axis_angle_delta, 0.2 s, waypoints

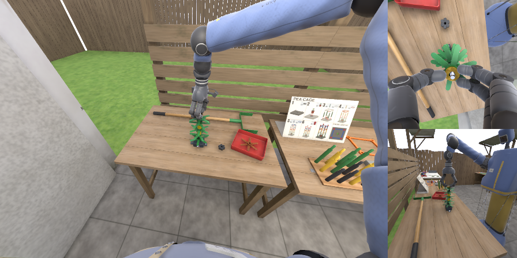R 721 -22 251, -3 1 -100, -89 46 4, 21, tips 0 -24 159, 15 19 160, -15 20 161. Base. Head 1 43. Camera 140 -2 689, 73 2 -69, 2 -100 0

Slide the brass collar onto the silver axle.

position: 0.0 0.0 -0.4; gripper: 0.7; thumb: 0.0 0.7 -0.3; index: 0.0 -0.7 -0.3; middle: 0.0 -0.7 -0.3
base: 0.0 0.0 0.0
head: -0.1 0.0
